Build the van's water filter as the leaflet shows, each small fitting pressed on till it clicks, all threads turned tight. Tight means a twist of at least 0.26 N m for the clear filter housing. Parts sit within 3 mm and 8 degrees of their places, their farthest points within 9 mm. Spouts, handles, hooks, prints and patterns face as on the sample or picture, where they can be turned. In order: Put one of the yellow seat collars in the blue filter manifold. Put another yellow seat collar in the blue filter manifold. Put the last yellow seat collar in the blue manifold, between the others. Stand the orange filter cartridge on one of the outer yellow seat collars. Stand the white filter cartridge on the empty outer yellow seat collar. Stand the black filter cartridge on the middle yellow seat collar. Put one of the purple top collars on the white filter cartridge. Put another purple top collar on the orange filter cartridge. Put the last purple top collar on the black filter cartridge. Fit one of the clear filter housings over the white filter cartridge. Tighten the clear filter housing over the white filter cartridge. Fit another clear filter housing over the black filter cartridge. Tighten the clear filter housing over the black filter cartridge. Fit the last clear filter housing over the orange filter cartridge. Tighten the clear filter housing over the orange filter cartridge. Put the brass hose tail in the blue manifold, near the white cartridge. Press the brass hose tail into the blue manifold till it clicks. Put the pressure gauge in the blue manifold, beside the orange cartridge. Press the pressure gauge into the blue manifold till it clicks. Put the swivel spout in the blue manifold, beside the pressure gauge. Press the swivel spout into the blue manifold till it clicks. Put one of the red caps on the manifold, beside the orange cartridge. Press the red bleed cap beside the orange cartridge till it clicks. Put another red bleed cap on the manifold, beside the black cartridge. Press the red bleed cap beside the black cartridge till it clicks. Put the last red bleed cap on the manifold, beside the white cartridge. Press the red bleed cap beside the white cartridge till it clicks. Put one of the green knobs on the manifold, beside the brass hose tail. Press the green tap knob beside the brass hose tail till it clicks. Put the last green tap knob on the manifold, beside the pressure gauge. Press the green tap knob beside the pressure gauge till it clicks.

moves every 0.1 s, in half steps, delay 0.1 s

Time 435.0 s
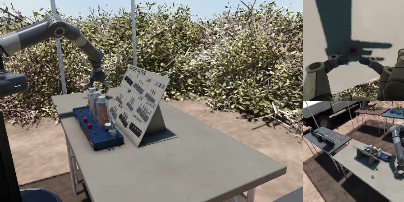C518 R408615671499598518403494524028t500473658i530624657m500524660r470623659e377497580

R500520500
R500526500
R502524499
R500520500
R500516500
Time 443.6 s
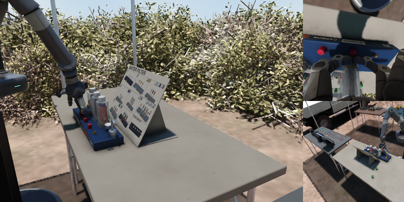C518 R409608553513598515446494584000t500487657i530625657m500509659r470625657e356457513

R500524500
R498528501t500501502
R496534502
R496536502
R496536502
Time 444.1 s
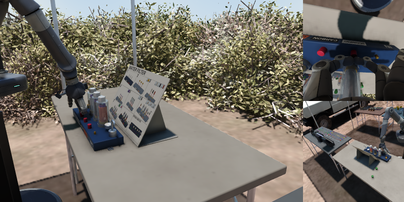C518 R410609552514598515446495584000t500489654i530625657m500509657r470625657e357457514

Rt500495504m500499503
R496532502t500497503m500499502r500499501
R496522502t500504500i500496503m500489496r500496503
R498508501t500511497i500493506m500481490r500493506
R498500501t500513495i500493506m500479487r500493506
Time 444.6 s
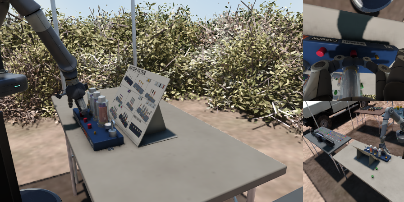C518 R410609552513598515446495584000t500489653i530621660m500507656r470621660e357458513

R496496502i500492506m500479487r500492506
R498496501t500513494i500492506m500478486r500492506
R500496500t500500505i500508493m500500504r500508493
Rt500501504
Rt500501501i500509493m500496499r500509493
